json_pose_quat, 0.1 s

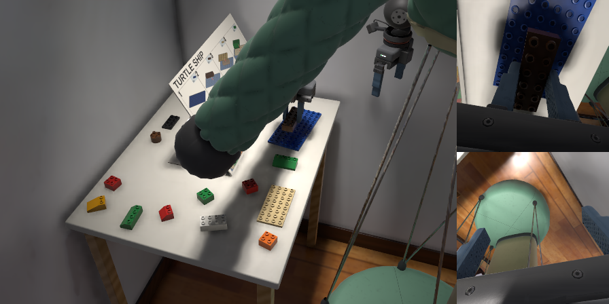R 320 -225 852, 0 0 -100, -1 -100 0, 110. L 493 -29 763, 0 0 -100, -93 -36 0, 30. Base. Camera -154 839 1548, 56 -52 -65, -71 -70 -5
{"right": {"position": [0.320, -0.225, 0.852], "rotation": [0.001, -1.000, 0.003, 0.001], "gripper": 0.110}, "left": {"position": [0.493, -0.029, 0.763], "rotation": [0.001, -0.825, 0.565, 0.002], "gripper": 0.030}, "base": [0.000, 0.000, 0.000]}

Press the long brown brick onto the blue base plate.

{"right": {"position": [0.320, -0.226, 0.851], "rotation": [0.002, -1.000, 0.003, 0.001]}, "left": {"position": [0.500, -0.055, 0.742], "rotation": [0.001, -0.802, 0.597, 0.003], "gripper": 0.000}}
